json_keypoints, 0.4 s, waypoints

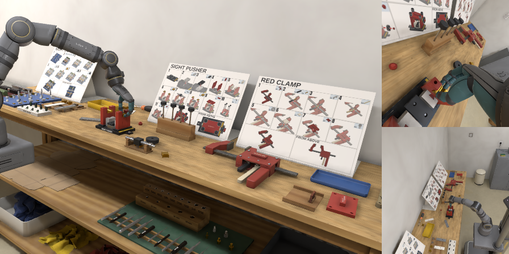R 483 -238 81, 4 21 -98, 6 -98 -20, 13, tips 13 26 104, 20 52 104, 6 51 105. Base. Camera -455 -1148 422, 81 51 -28, 55 -83 7
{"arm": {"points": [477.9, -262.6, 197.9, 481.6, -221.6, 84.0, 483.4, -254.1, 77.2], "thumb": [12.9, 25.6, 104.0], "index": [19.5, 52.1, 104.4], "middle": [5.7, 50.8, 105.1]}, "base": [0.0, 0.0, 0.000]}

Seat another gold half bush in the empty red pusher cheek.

{"arm": {"points": [477.5, -262.2, 196.0, 481.1, -218.9, 82.6, 483.2, -255.8, 74.9], "thumb": [12.9, 22.9, 104.0], "index": [19.6, 54.4, 104.5], "middle": [5.8, 53.4, 105.1]}}
